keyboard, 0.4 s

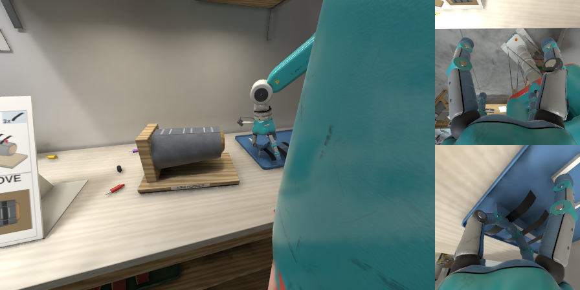R 185 277 517, 20 98 5, 94 -21 26, 0, tips 0 -7 111, 87 0 115, 0 4 111, -88 0 116. L -212 -82 90, 0 100 0, 51 0 86, 126, tips 0 73 123, 73 0 123, 0 -73 123, -73 0 123. Base. Head -59 27. Camera 1178, 0 45 89, 100 0 0

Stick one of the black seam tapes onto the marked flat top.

R> d1 r14 s1 k2 j7 z30 thumb 0 -13 2 index 7 0 -6 middle 0 16 2 ring -6 0 -5
